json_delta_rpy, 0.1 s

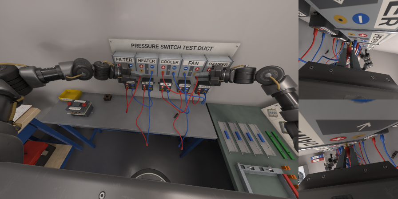R 655 -231 1172, 44 82 -38, 0 -42 -91, 12. L 626 118 1174, 44 -81 -38, -1 -43 90, 12. Base. Head 6 49. Camera 126 8 1531, 66 7 -75, 10 -100 0

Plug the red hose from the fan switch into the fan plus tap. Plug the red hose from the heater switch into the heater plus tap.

{"right": {"position": {"x": 1.5, "y": -0.2, "z": 0.1}, "grip": 0.00}, "left": {"grip": 0.00}}
